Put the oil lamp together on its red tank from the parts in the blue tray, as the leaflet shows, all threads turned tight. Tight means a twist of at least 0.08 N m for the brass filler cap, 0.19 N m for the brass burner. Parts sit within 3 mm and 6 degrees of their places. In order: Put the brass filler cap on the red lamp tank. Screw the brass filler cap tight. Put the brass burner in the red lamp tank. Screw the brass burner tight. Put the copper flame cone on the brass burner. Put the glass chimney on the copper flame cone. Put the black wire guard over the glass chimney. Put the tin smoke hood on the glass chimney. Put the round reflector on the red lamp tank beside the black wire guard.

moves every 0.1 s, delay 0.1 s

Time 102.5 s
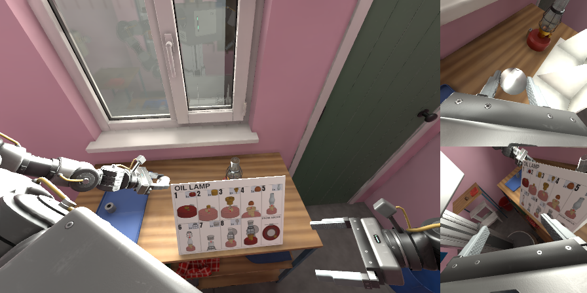C544 R555611282417553516533524591110e646592222 L445658364562567542556500417052e367563313

L547469517500501500500
L547470516
L548472515500501500500
L550474514e524523523
L551478512e530523527
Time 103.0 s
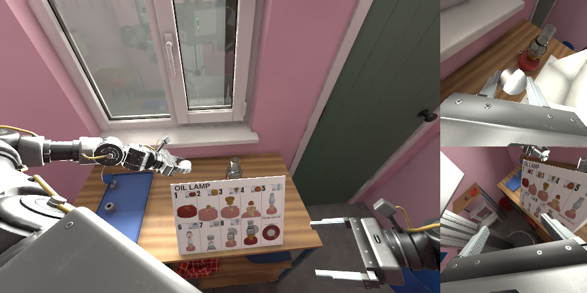C544 R555611282417553516533524591110e646592222 L469642373562566541555500416052e373571319

L554480511500501500500
L555485509
L556490509
L555497506
L553502504500501500500
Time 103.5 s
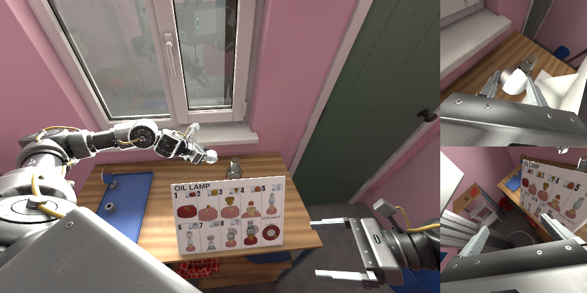C544 R555611282417553516533524591110e646592221 L497634378563566540554500416052e392584334

L546505502
L536507501
L524506500
L515505500
L506502500
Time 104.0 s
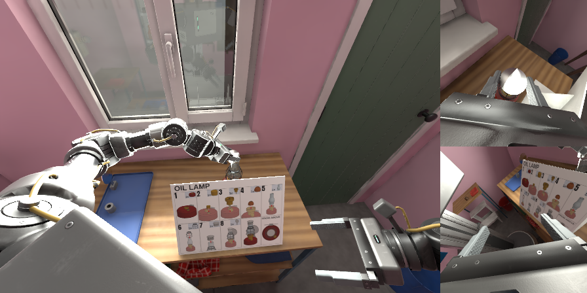C544 R555611282417553516533524591110e646592221 L518636380563567540553500415052e411593342

hold
hold
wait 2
L500501500
L500503500
L500504500
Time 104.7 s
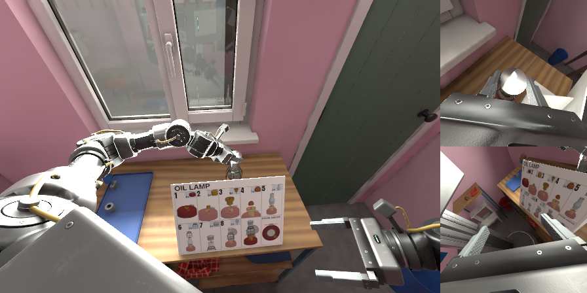C544 R555611282417553516533524591110e646592221 L520637380563567540553500415052e413594342

L499505500
L499507499
L499509499
L500508500
L500505500
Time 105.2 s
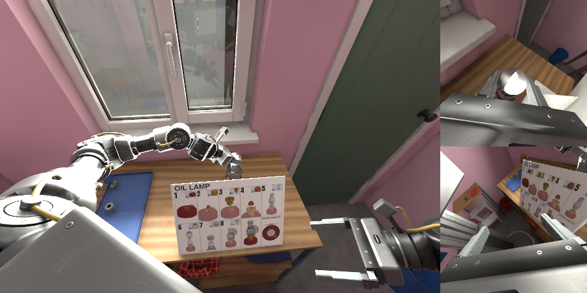C544 R555611282417553516533524591110e646592221 L520640380563567540553500415052e413595341

L500502500
L500501500
hold
hold
L500500500500500500518
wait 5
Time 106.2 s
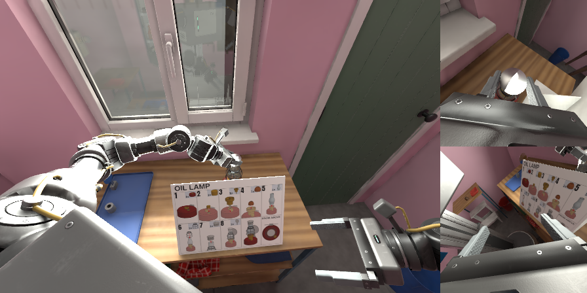C544 R555611282417553516533524591110e646592221 L520642380563566540553500415052e413596341

hold
hold
L499499499
L497496497
L493492495
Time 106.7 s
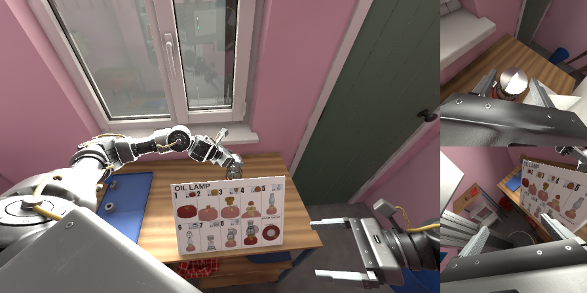C544 R555611282417553516533524591110e646592221 L520642380563566540553500415070e413596341

L485486493
L478483491500499500500
L469486494500497500500
L462493499500494500500
L454501505500491500500
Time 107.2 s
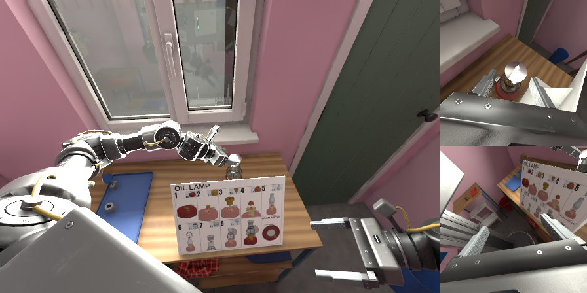C544 R555611282417553516533524591110e646592221 L511635377563566541555500416070e404591339

L449505509500490500460
L444507510500489500500
L442507510500488499500
L441506509501487499500
L441505507501487500500
